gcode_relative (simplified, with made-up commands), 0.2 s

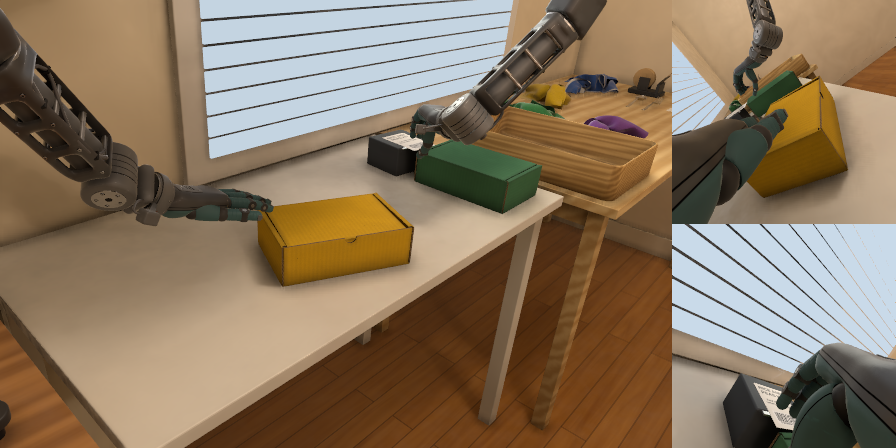R 165 -371 864, 43 -29 -86, 64 -58 51, 42, tips 15 18 124, 21 75 125, 4 75 125, -13 76 122. L 188 175 812, -6 -29 -96, 14 95 -29, 29, tips 55 -104 74, 27 -143 97, 4 -153 102, -18 -145 97. Base. Camera -450 680 1271, 56 -69 -46, -77 -64 4

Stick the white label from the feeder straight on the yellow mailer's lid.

T1 G91 G1 X12.8 Y-14.4 Z2.5 A-0.9 B0.1 C-8.1 S42.3
T2 G91 G1 X0.0 Y0.0 Z0.0 A0.0 B0.0 C0.0 S28.8
